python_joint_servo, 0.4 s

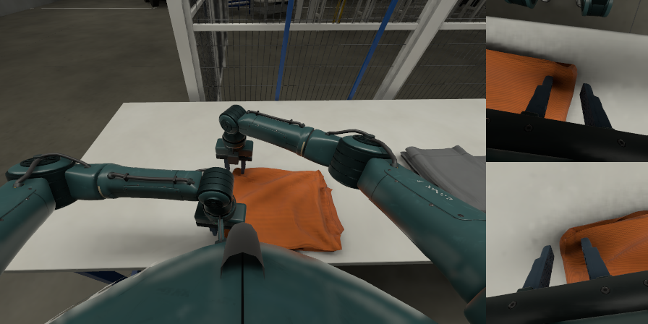R joints 69 1 -82 57 69 -84 -118, 524 25 835, 1 1 -100, -10 -100 -1, 40. L joints 64 26 -93 119 63 -89 87, 307 49 836, 0 0 -100, 10 99 0, 40. Torso joints 411. Base. Head 0 48. Camera 108 0 1337, 67 0 -74, 0 -100 0
right.servo_j([1.207, 0.014, -1.439, 1.000, 1.196, -1.466, -2.066])
right.gripper.move(0.040)
left.servo_j([1.118, 0.460, -1.621, 2.075, 1.096, -1.554, 1.525])
left.gripper.move(0.040)
torso.move(0.411)
base.move(0.000, 0.000, 0.000)
head.move(-0.002, 0.839)

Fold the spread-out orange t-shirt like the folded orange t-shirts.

right.servo_j([1.181, 0.004, -1.450, 0.969, 1.182, -1.434, -2.080])
left.servo_j([1.099, 0.458, -1.657, 2.045, 1.061, -1.514, 1.517])
